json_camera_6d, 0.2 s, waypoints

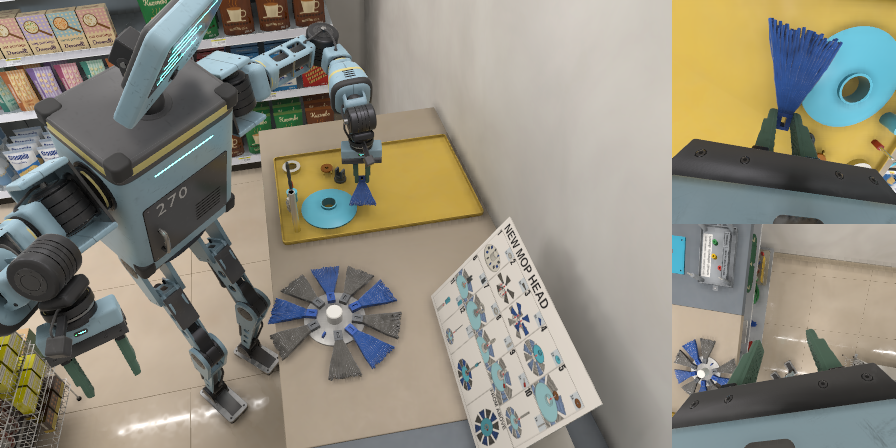R -346 236 789, 22 85 47, -86 40 -32, 60. L 76 -134 1491, 5 68 73, -100 3 5, 19. Base. Camera 1073, -5 -69 -73
{"right": {"position": [-0.346, 0.236, 0.789], "rotation": [0.456, 0.335, -0.824, -0.862, 0.396, -0.316], "gripper": 0.060}, "left": {"position": [0.076, -0.134, 1.491], "rotation": [-0.010, 0.734, -0.679, -0.999, 0.029, 0.046], "gripper": 0.019}, "base": [0.000, 0.000, 0.000]}

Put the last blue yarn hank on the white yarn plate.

{"right": {"position": [-0.346, 0.236, 0.789], "rotation": [0.456, 0.336, -0.824, -0.862, 0.396, -0.316], "gripper": 0.060}, "left": {"position": [0.068, -0.087, 1.448], "rotation": [-0.066, 0.728, -0.682, -0.996, -0.011, 0.085], "gripper": 0.011}, "base": [0.000, 0.000, 0.000]}
